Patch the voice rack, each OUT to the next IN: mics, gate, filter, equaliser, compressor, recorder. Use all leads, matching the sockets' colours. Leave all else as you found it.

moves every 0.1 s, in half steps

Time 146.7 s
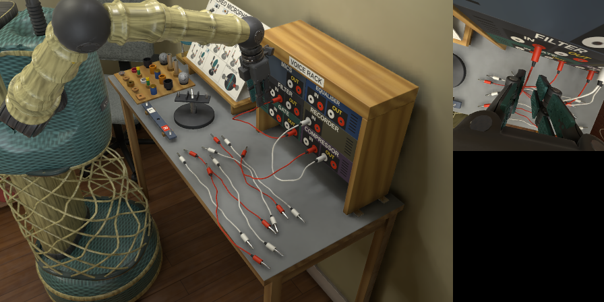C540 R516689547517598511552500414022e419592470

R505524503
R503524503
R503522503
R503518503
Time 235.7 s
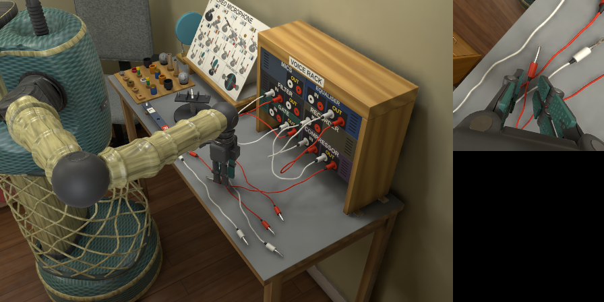C540 R487742513499600501548500588027e416655420

R500538502e508520500
R498524500e504512501
R498508500e502504502
Re500502500
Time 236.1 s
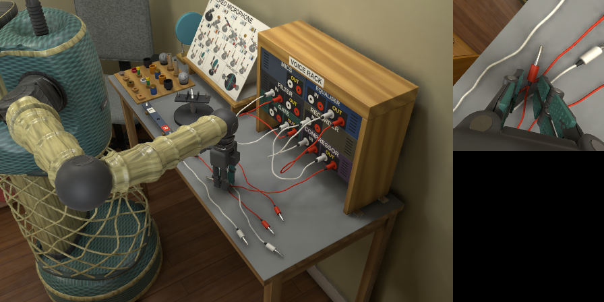C540 R487746513499600501548500588027e417657420

hold
hold
R500502500500500500473
hold
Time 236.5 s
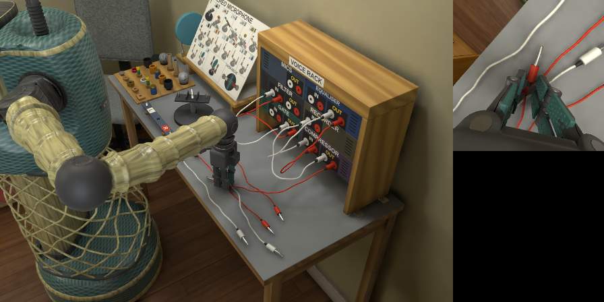C540 R487746513499600501548500588014e417658420

hold
hold
R500498502
R500490502
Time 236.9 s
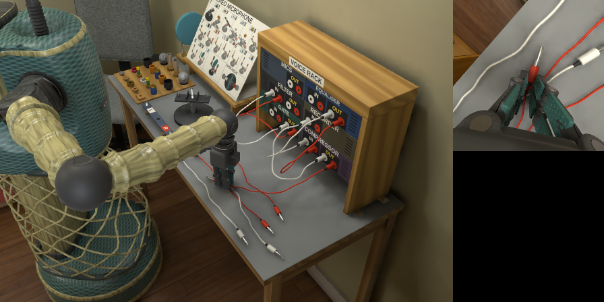C540 R487746513499600501548500588014e417658420

R502474500
R507442486500502500500e485480495
R515416472500508500500e473472489
R524404448502522500500e459472482
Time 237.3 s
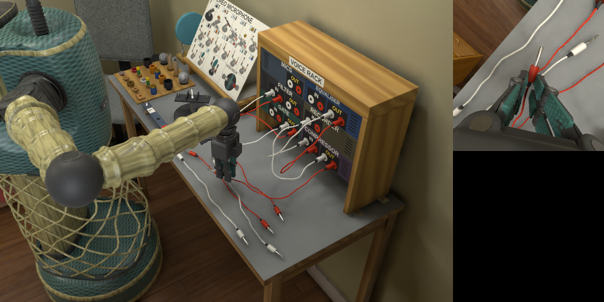C540 R488735510499600501551499586014e414653419

R534402427503538497500e448476474
R535404415505554495500e443480473
R534404411505568493500e444480475
R531404414503574493500e449478480
